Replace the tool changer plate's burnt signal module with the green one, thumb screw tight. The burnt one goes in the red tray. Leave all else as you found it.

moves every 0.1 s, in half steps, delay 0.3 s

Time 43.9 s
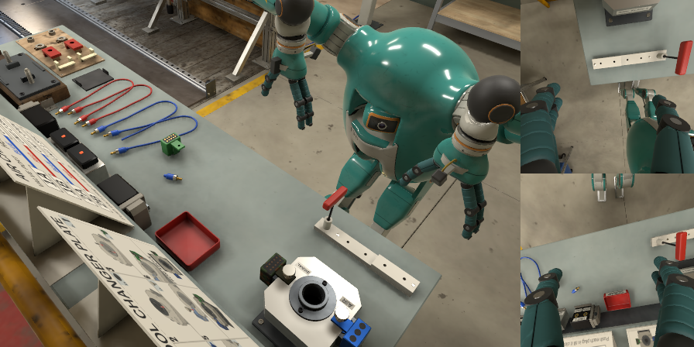C545 R524638442500600499559499420126t500425646i512574647m488574647e504594513 L593641373499600500439499580126t500575645i512426647m488426647e665605368

hold
R503490501e492512494 L500492500
R504472501499500503500e484524484 L503472501498500501500e499490498
R503454501497500503500e489520478 L503454503497500503500e498488492
R503446501e498510480 L504446501e493484492
R503444501e506502481 L503446501e489480493
R500462500e511504482 L500462500e487482494
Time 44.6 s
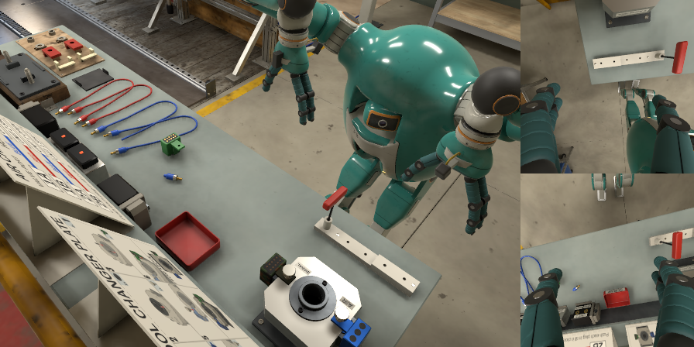C545 R525633443499600498560499420126t500425646i512574647m488574647e503597511 L593637373499600499439500580126t500575645i512426647m488426647e665604368

R495482497502500499500e516504491 L495480497501500497500e491484497
R492506496503500497500e508514493 L494504496e485506492
R494512496 L494512496501500497500e485516492
R497512497
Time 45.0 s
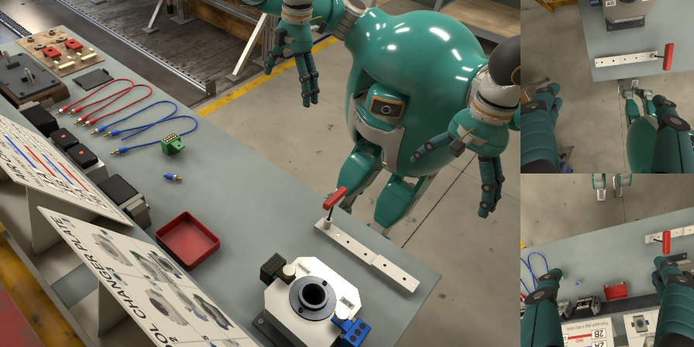C545 R525622443499600498559499420126t500425646i512574647m488574647e504598507 L594626373498600499440499580126t500575645i512426647m488426647e663599367

hold
hold
E498501
E482507
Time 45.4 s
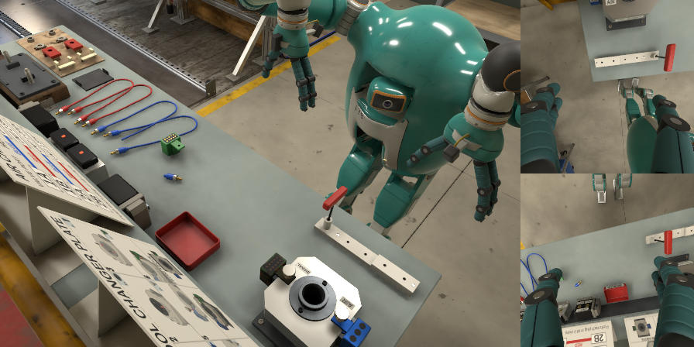C545 R524624442500600499559499420126t500425646i512574647m488574647e505600506 L592628372499600500439499580126t500575645i512426647m488426647e661601366

E453518
E418531
E391542
E377547
